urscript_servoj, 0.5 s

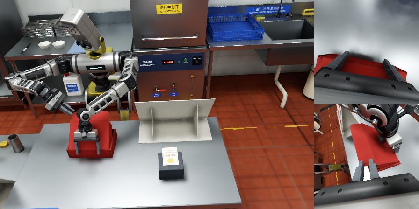R joints 90 56 -77 110 -66 63 -26, 437 -101 1006, 12 68 -72, 98 -20 -3, 16. L joints 97 2 -110 58 -90 64 55, 601 -7 861, 34 -3 -94, -7 -100 0, 100. Torso joints 335. Base. Camera 1526 370 1867, -79 0 -61, 3 100 -5
servoj([1.5686, 0.9793, -1.3387, 1.9147, -1.1441, 1.1046, -0.4556]) # right
rq_move(218) # right
servoj([1.6879, 0.0330, -1.9221, 1.0195, -1.5717, 1.1232, 0.9581]) # left
rq_move(22) # left
set_torso([0.335])
set_base([0.000, 0.000, 0.0000])

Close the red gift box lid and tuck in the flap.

servoj([1.6696, 0.7857, -1.3947, 1.9161, -1.4268, 1.1085, -0.3981]) # right
servoj([1.6869, 0.0315, -1.9249, 1.0230, -1.5734, 1.1234, 0.9581]) # left
set_base([0.000, 0.000, 0.0003])
